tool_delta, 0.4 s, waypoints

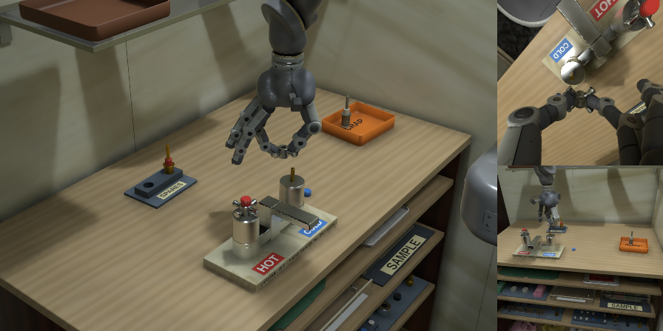R 73 683 1239, -1 100 1, -99 -1 -10, 15, tips 0 -20 175, 30 96 176, 0 18 177, -30 103 173. Camera 860, 0 51 86, 100 0 0

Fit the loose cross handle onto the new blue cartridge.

R528485502501500499485t500521491i500499501m500470485r500496502
